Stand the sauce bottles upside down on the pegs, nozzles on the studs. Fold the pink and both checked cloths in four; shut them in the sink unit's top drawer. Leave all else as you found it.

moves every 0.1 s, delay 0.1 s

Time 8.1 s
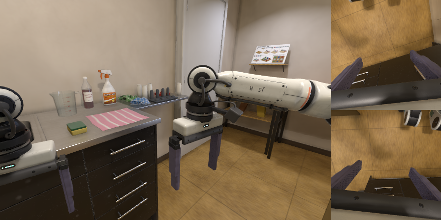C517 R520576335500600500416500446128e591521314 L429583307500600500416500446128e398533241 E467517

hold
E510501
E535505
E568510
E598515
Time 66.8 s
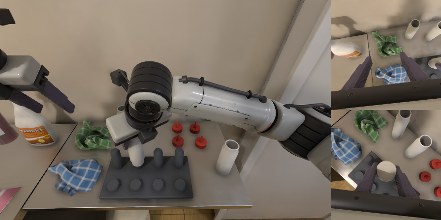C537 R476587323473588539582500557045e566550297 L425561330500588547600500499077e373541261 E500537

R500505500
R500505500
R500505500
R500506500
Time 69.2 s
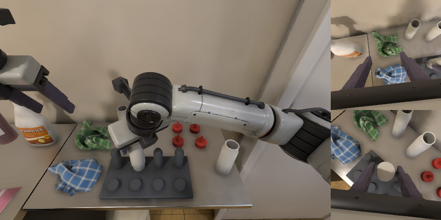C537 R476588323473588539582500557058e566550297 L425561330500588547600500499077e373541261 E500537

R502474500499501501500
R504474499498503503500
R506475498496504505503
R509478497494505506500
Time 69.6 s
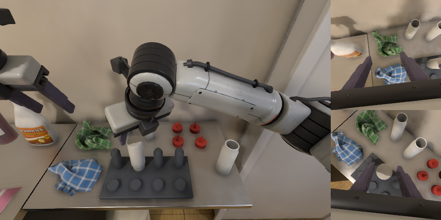C537 R477577322471588537584504554058e567545297 L425561330500588547600500499077e373541261 E500537

R510481496493507508504
R512484495492508510500
R514486494491509511506
R515487494491510511500
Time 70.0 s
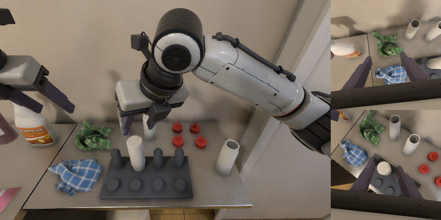C537 R483568320462587530588524542058e574547296 L425561330500588547600500499077e373541261 E500537

R514487494491509511508
R514487494490509511500
R514487494490509511500
R514487494490509511500
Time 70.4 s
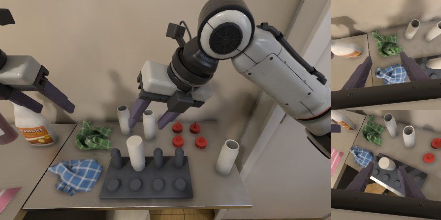C537 R489563318452584525587542526066e583551293 L425561330500588547600500499077e373541261 E500537

R514487495490509511503 L501500501
R514487495491509510500 L505501502
R514486495491509510500 L509502504
R514486495490510511500 L515503507
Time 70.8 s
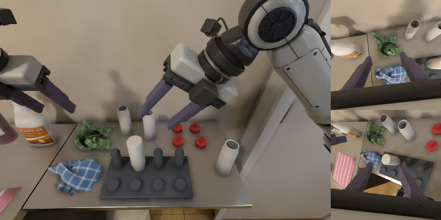C537 R495557315442579521581558507069e591554290 L427562331500588547600500499077e374541263 E500537

R515486495490510511504 L521504510
R515486496491509511500 L528505513e515494521
R514486496491509511500 L533506515e519492523
R515486495490509511500 L536506516e523496526
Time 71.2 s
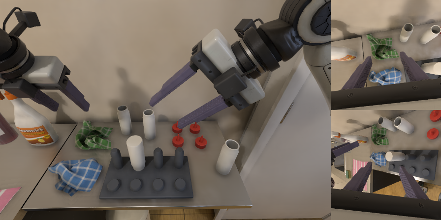C537 R501550313432570519569571486073e598557285 L437563336500588547600501500077e381539272 E500537

R515485495490509512504 L538507517
R515486496491509511500 L539508518
R515486497491509511500 L539508518
R514486496491509511500 L539507518
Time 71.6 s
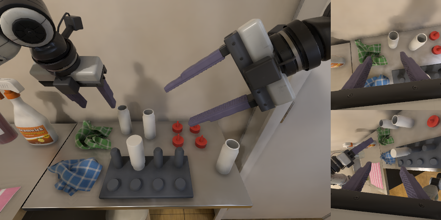C537 R509543311422559521550579464077e606561279 L456567344500589546600501500077e395539284 E500537

R515485496491509511503 L539507518
R515485496490509511500 L539508517
R515485496490509511500 L537509517
R515485496491509511500 L532510516
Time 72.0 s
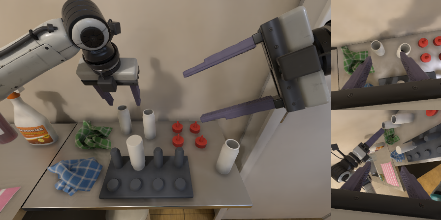C537 R515537309417550524533579448080e612564272 L471570351500589546600501500077e410539292 E500537

R515486497491509511503 L527513513501500499500
R514487497491509511500 L521517510
R513487497492508510500 L515520509
R511489498494506508500e505506489 L509523506
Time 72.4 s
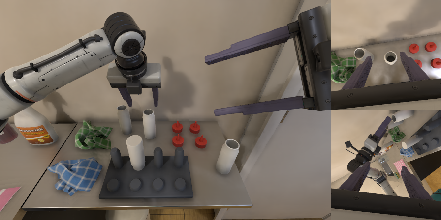C537 R521531308413539530511575435083e618566264 L482576357500588547600500500077e418541295 E500537

R509492498495504506500 L504526504
R505495499496503504500 L501527503
R503497500498502502500 L500527503
R502499500499501501500 L500525502
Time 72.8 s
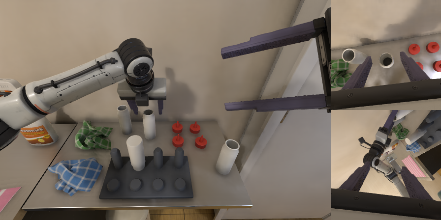C537 R525528307412534533501571429083e619568261 L484588358500588547600500500077e418548295 E500537

L500523502
R500500500 L500519502
L500515502
L500510501
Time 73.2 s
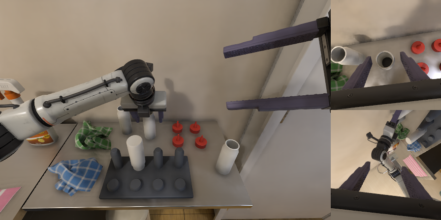C537 R525528307412533534500570429083e619568261 L484598359500588547600500500077e418552294 E500537

L500506500
hold
L500501500
hold
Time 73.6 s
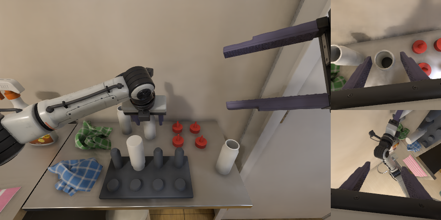C537 R525528307412534533500570429083e619568261 L484600360500588547600500500077e418553294 E500537

hold
L500500500500500500495
hold
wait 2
L500500500500500500495
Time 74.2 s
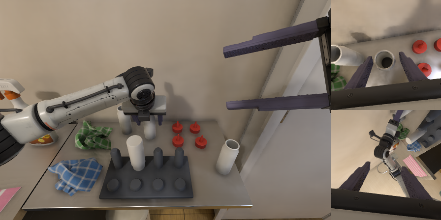C537 R525528307412534533500570429083e619568261 L484600360500588547600500500072e418553294 E500537

hold
L500500500500500500495
hold
L500500500500500500495
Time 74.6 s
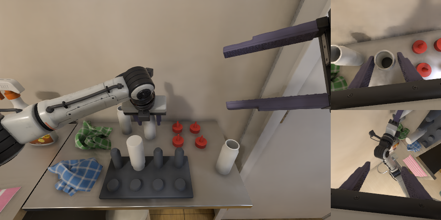C537 R525528307412534533500570429083e619568261 L484600360500588547600500500062e418553294 E500537

hold
L500500500500500500495
hold
L500500500500500500495
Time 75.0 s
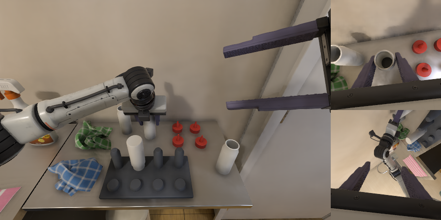C537 R525528307412534533500570429083e619568261 L484600360500588547600500500052e418553294 E500537

hold
L500500500500500500495
hold
hold
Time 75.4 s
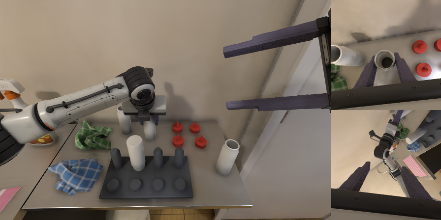C537 R525528307412534533500570429083e619568261 L484600360500588547600500500045e418553294 E500537

hold
L500500500500500500495
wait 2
L500496500
L500492499
L500485499
L500479499
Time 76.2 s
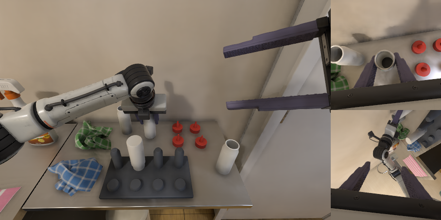C537 R525528307412534533500570429083e619568261 L484595359500588547600500500045e418551294 E500537

L500472498
L500466497
L500461497
L500458497
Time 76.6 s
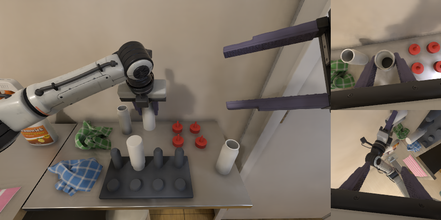C537 R525528307412533533500570429083e619568261 L484582358500588547600500500045e419544295 E500537

L501459497499500499500
L501463495499499498500
L502469493498498496500
L503474491497497493500
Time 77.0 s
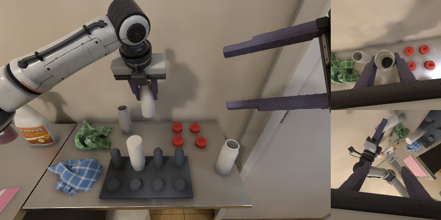C537 R525528307412533533500570429083e619568261 L484566356503589546600496501045e420536296 E500537

L503480489496496490500
L504485488495495489500
L505490486494494487500
L506492485494494486500
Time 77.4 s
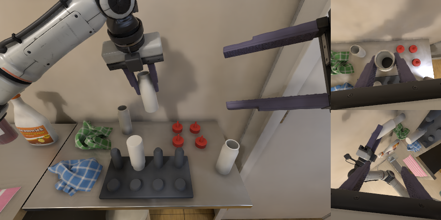C537 R525528307412533533500570429083e619568261 L486558350515590540597479509045e418536295 E500537

L506493485494494485500
L506493485494494485500
L506492485493494486500
L506492485493494486500
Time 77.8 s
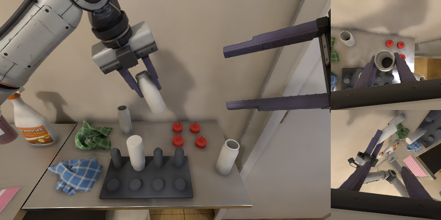C537 R525528307412534533500570429083e619568261 L489554343534588533588458523045e414540294 E500537

L507492485494495485500e487509495
L506492485494495485500
L506491485493494485500
L506491485493494485500
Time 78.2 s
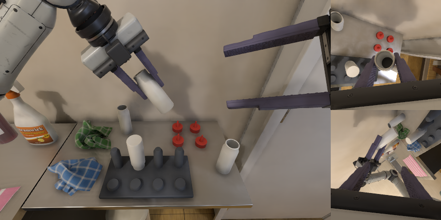C537 R525527307412534533500570429083e619567261 L492550336551581529573442535045e408544291 E500537

L506491485494494486500
L506491485494494486500
L506491486493494485500
L505491486494495485500
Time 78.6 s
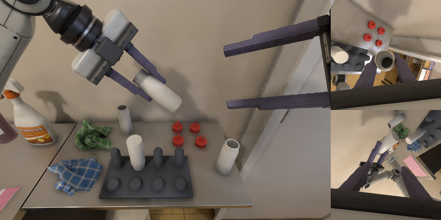C537 R525527307412533533500570429083e619567261 L494547331564572527557432546045e404551288 E500537

L505490486494495485500
L505490486494494485500
L505490486493494486500
L505490486493494486500
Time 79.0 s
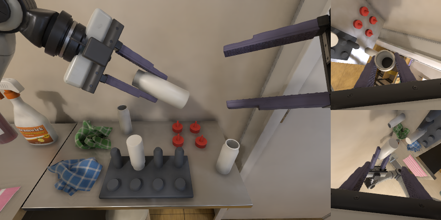C537 R525527307412534533500570429083e619568261 L497542323577557528534426558045e399558284 E500537

L505490486494495485500
L505490487494495485500
L504490488494495486500
L504491489495495488500
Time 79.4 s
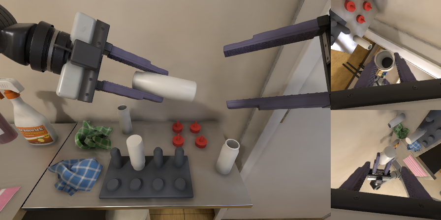C537 R525527307412534533500570429083e619567261 L499537318586542530512427567045e396565279 E500537

L503493490496496490500
L502494492497497492500
L501496496498498494500
L501498498498499497500
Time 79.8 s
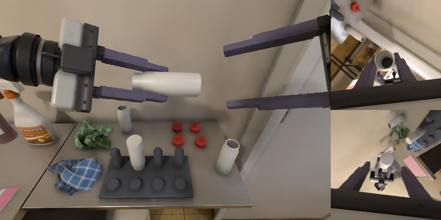C537 R525527307412534533500570429083e619567261 L499535315588534532502429570045e395570276 E500537

hold
hold
hold
R498500501
R496501501
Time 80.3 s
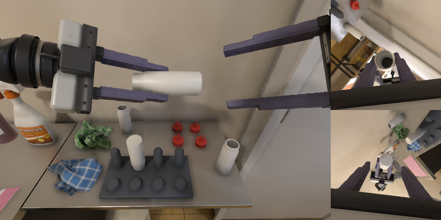C537 R525527307412534533500570429083e619567262 L500535315588534532501430571045e395570276 E500537

R493503502
R490504504
R486505505
R483506506
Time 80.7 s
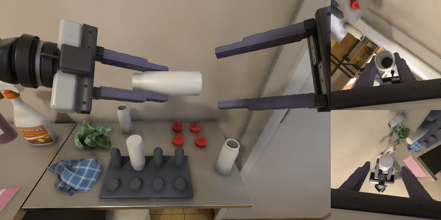C537 R520529309412534533500570429083e617568264 L500535315588534532501429571045e395570276 E500537

R480508508501501501500 L500500499500500499500
R479508508
R480508507 L500500500
R482507506
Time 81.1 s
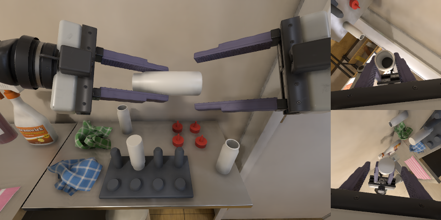C537 R511533313412533534499571429083e612570268 L500535315589533532500429571045e395570276 E500537

R485506506
R488504504
R492503503
R496502502
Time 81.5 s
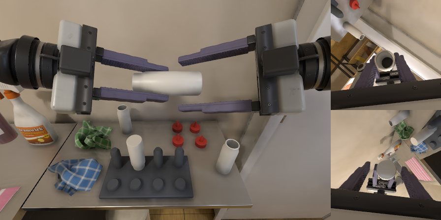C537 R506535315412533534499571430083e609571271 L500535315589533532501429571045e395570276 E500537

hold
R500500500
hold
hold
R500500500500500500495
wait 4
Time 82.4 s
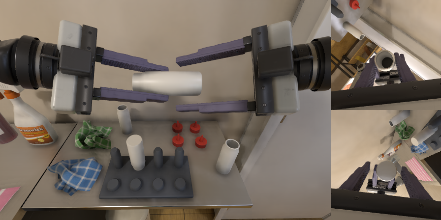C537 R506535315412532534499571430078e609571271 L500535315589533532501429571045e395570276 E500537

R500500500500500500495
hold
R500500500500500500495
hold
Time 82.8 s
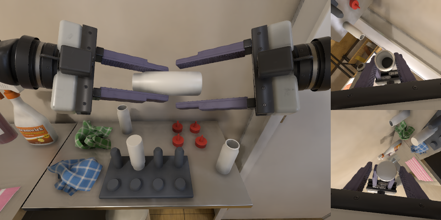C537 R506535315412532534499571430068e609571271 L500535315589533532501429571045e395570276 E500537

R500500500500500500495
hold
R500500500500500500495
hold
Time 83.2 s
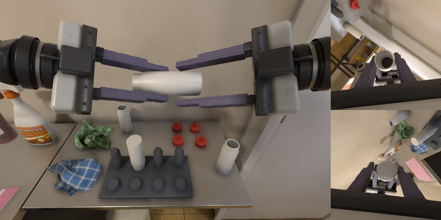C537 R506535315412532534499571430058e609571271 L500535315589533532501429571045e395570276 E500537

R500500500500500500495
hold
R500500500500500500495
hold
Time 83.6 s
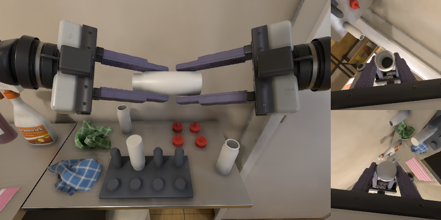C537 R506535315412532534499571430048e609571271 L500535315589533532501429571045e395570276 E500537

R500500500500500500495
hold
R500500500500500500495
hold
R500500500500500500495
hold
hold
L500500500500500500531
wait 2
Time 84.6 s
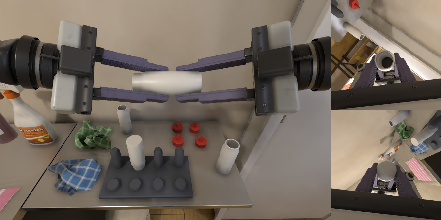C537 R506535315412533534499571430045e609571271 L500535315589533532500429571052e395570276 E500537

hold
hold
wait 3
L497499499
L493498498
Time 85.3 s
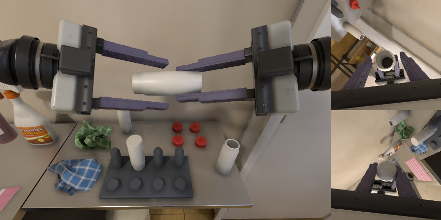C537 R506535315412533534499571430045e609571271 L499535315589533532500429571076e394570276 E500537

L487496495
L481493493
L476491491501500501500
R499500500501499500500 L472491491501501502500
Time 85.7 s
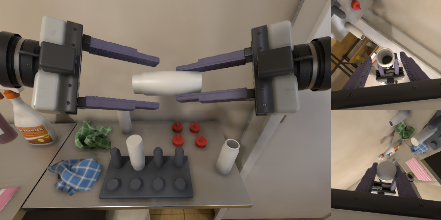C537 R506535315412533534499571430045e609571271 L493532312589533533500429571076e389569272 E500537

R499501500502498499500 L471493493501502504500
R498502500503497497500 L473497496502502506500
R498503500505495496500 L476501499503503508500
R497504501507493495500 L480505502504505510500
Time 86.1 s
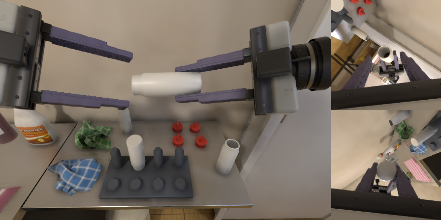C537 R505535315412534532504574432045e608570272 L480530310587538532507427568076e383565268 E500537

R496505501508492494500 L484508506505506513500
R496506501509491492500 L486512508506506515500
R496506501511490492500 L487513509506506515500
R495506500511489492500 L487513510506506515500
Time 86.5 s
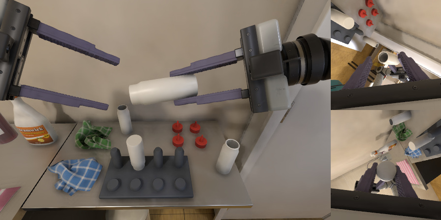C537 R503538315412539525520581444045e605569276 L473534312580553528528426561076e383560270 E500537

R495506501510489492500 L486513510507506515500
R496506501510489491500 L486513510507506515500
R496507500511489491500 L486513511506505515500
R496507501511490492500 L486513511506505515500
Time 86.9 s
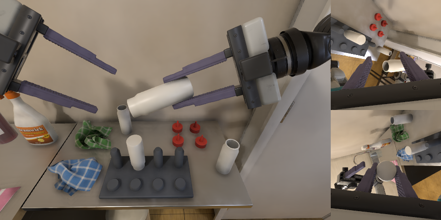C537 R501541315414549516541584466045e601565280 L466541317567569526553430548076e385555273 E500537

R496506502511490492500 L486512510507506515500e500486503
R496506502511490492500 L486512510507506515500e495482499
R496507501511489492500 L485512511506506515500e494481498
R496507501510489492500 L486511511506506515500e495482498
